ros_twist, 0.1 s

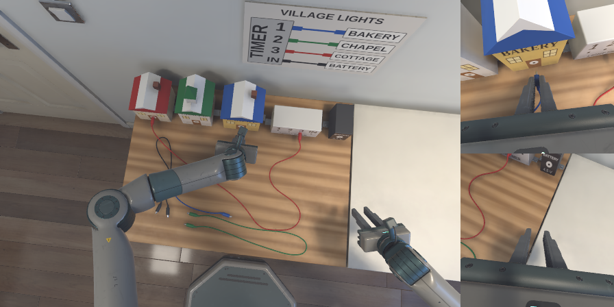R 551 -326 109, 50 13 -86, 26 -97 0, 28. L 763 87 59, 51 -3 -86, -5 -100 1, 11. Base. Camera 487 72 1166, 20 4 -98, 11 -99 -2

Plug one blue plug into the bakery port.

right_twist: {linear: {x: 0.000, y: 0.000, z: 0.000}, angular: {x: 0.00, y: 0.00, z: 0.00}}
right_gripper: {position: 0.028}
left_twist: {linear: {x: 0.008, y: 0.002, z: -0.008}, angular: {x: 0.00, y: 0.00, z: 0.00}}
left_gripper: {position: 0.000}
cmd_vel: {linear: {x: 0.000, y: 0.000}, angular: {z: 0.00}}
